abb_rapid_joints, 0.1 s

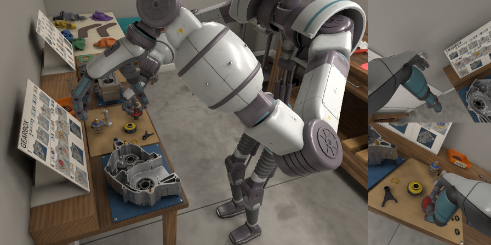R joints 39 64 -57 111 40 -51 56, 580 -300 52, -8 15 -99, 100 0 -8, 10, tips 23 36 134, 26 78 136, 9 56 79. L joints 75 46 -36 101 54 -100 33, 730 302 521, 0 0 -100, -100 0 0, 119, tips 22 14 152, 30 -130 154, 6 -130 154. Torso joints 567. Base. Camera 773 870 895, -29 -74 -61, -94 35 3
T_ROB_R: MoveAbsJ [38.8,63.6,-57.1,111.3,39.5,-51.1,55.6], vmax, fine, tool0;
T_ROB_R: g_MoveTo 10.4;
T_ROB_R: Set_thumb [23.2,36.1,134.4];
T_ROB_R: Set_index [26.0,77.9,136.0];
T_ROB_R: Set_middle [8.8,55.9,78.6];
T_ROB_L: MoveAbsJ [75.2,45.6,-36.1,100.6,54.4,-99.8,33.1], vmax, fine, tool0;
T_ROB_L: g_MoveTo 119.0;
T_ROB_L: Set_thumb [21.5,13.6,151.9];
T_ROB_L: Set_index [29.9,-129.6,153.6];
T_ROB_L: Set_middle [5.8,-130.1,154.5];
Set_torso [567.3];
Set_base [0.0,0.0,0.0];

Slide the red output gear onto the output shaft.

T_ROB_R: MoveAbsJ [38.5,64.1,-56.9,110.9,41.7,-49.3,54.9], vmax, fine, tool0;
T_ROB_R: g_MoveTo 0.0;
T_ROB_R: Set_thumb [25.2,54.8,124.6];
T_ROB_R: Set_index [29.2,61.3,126.8];
T_ROB_R: Set_middle [8.8,55.9,78.8];
Set_base [0.1,-0.1,0.0];
